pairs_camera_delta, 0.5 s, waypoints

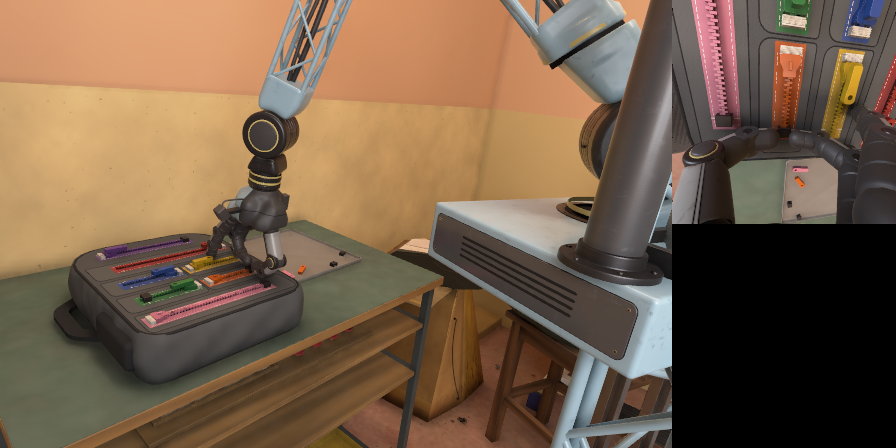R -169 88 898, -20 90 39, -71 -41 57, 11, tips 0 -18 155, 30 96 176, 0 16 159, -30 97 175. Base. Camera 1184, 9 -95 -30

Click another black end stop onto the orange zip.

position x=+0 y=-5 z=-1 rotation rx=-0.1 ry=+0.1 rz=-0.3 grip=-11 thumb thumb_x=+0 thumb_y=+21 thumb_z=-12 index index_x=+0 index_y=-1 index_z=+1 middle middle_x=+0 middle_y=-35 middle_z=-24 ring ring_x=+0 ring_y=-2 ring_z=+1 | base forward=+0 left=+0 turn_left=+0.0
